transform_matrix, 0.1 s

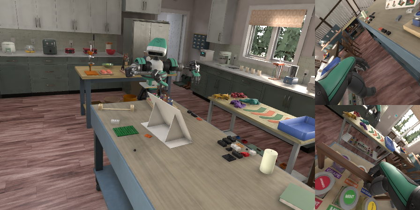R 552 -154 141, 0 1 -100, 13 99 1, 0, tips 14 41 122, 21 52 123, 3 46 120, -11 44 56, -22 42 51. L 441 276 192, -1 0 -100, -100 0 1, 61, tips 15 -9 124, 24 -84 125, 6 -85 125, -10 -40 66, -22 -39 59. Base. Camera 2387 -1125 770, -84 42 -34, 42 90 8
right matrix: -0.992 0.129 -0.002 0.552 0.129 0.992 0.007 -0.154 0.002 0.006 -1.000 0.141; gripper: 0.000; thumb: 0.014 0.041 0.122; index: 0.021 0.052 0.123; middle: 0.003 0.046 0.120; ring: -0.011 0.044 0.056; little: -0.022 0.042 0.051
left matrix: -0.001 -1.000 -0.009 0.441 -1.000 0.001 0.001 0.276 -0.001 0.009 -1.000 0.192; gripper: 0.061; thumb: 0.015 -0.009 0.124; index: 0.024 -0.084 0.125; middle: 0.006 -0.085 0.125; ring: -0.010 -0.040 0.066; little: -0.022 -0.039 0.059
base: 0.000 0.000 0.000

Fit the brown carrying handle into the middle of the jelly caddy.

right matrix: -0.992 0.120 -0.026 0.546 0.120 0.993 0.002 -0.153 0.026 -0.001 -1.000 0.138; gripper: 0.001; thumb: 0.015 0.041 0.122; index: 0.020 0.052 0.123; middle: 0.004 0.046 0.120; ring: -0.011 0.043 0.055; little: -0.021 0.041 0.051
left matrix: -0.001 -1.000 -0.008 0.439 -1.000 0.001 0.001 0.276 -0.001 0.008 -1.000 0.193; thumb: 0.015 -0.008 0.124; ring: -0.010 -0.040 0.065; little: -0.022 -0.040 0.059
